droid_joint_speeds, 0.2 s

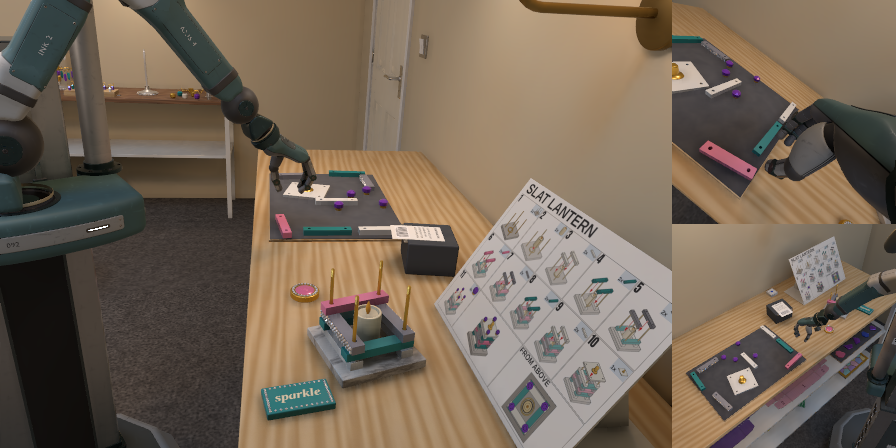R joints -82 23 119 -1 21, 109 541 143, -20 10 -97, 41 91 1, 35, tips 15 22 125, 21 72 125, 4 72 125. Torso joints 615. Base. Camera 1080 -105 545, -71 58 -39, 61 79 5

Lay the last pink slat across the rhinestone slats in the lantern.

[-0.09, 0.42, 0.05, -0.48, 0.03, 0.64, 0.000, 0.000, 0.000, 0.000, 0.000, 0.000, 0.000, 0.000, 0.000, 0.000, 0.000, 0.000, 0.00]
